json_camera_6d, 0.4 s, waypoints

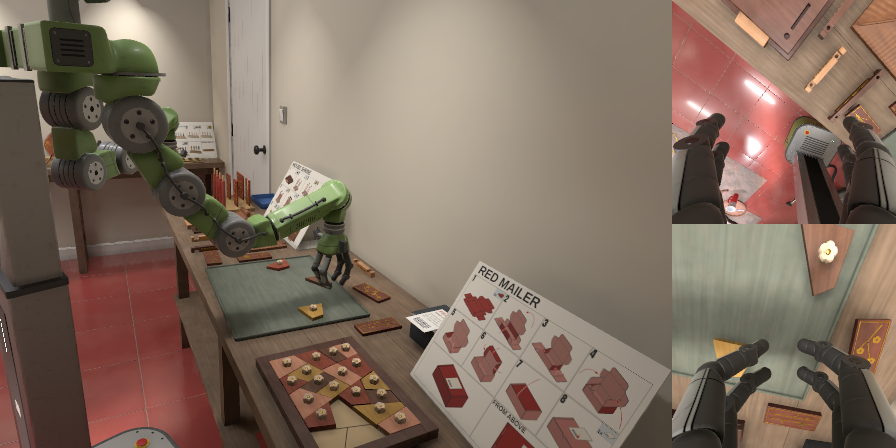R -12 164 1346, -4 95 30, 77 -16 62, 31, tips 19 -24 147, 18 23 146, -18 23 146, -18 -23 146. L -620 -133 1742, -5 95 30, 90 17 -40, 126, tips 18 74 147, 18 -74 147, -18 -74 147, -18 74 147. Base. Camera 640, 4 -95 -30
{"right": {"position": [-0.012, 0.164, 1.346], "rotation": [-0.641, -0.254, 0.724, 0.766, -0.158, 0.623], "gripper": 0.031, "thumb": [0.019, -0.024, 0.147], "index": [0.018, 0.023, 0.146], "middle": [-0.018, 0.023, 0.146], "ring": [-0.018, -0.023, 0.146]}, "left": {"position": [-0.620, -0.133, 1.742], "rotation": [0.434, -0.252, 0.865, 0.900, 0.171, -0.401], "gripper": 0.126, "thumb": [0.018, 0.074, 0.147], "index": [0.018, -0.074, 0.147], "middle": [-0.018, -0.074, 0.147], "ring": [-0.018, 0.074, 0.147]}, "base": [0.000, 0.000, 0.000]}

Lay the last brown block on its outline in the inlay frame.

{"right": {"position": [-0.033, 0.142, 1.444], "rotation": [-0.782, -0.216, 0.584, 0.622, -0.212, 0.754], "gripper": 0.031, "thumb": [0.019, -0.024, 0.147], "index": [0.018, 0.023, 0.146], "middle": [-0.018, 0.023, 0.147], "ring": [-0.018, -0.023, 0.147]}, "left": {"position": [-0.620, -0.133, 1.742], "rotation": [0.440, -0.258, 0.860, 0.897, 0.170, -0.408], "gripper": 0.126, "thumb": [0.018, 0.074, 0.147], "index": [0.018, -0.074, 0.147], "middle": [-0.018, -0.074, 0.147], "ring": [-0.018, 0.074, 0.147]}, "base": [0.000, 0.000, 0.000]}
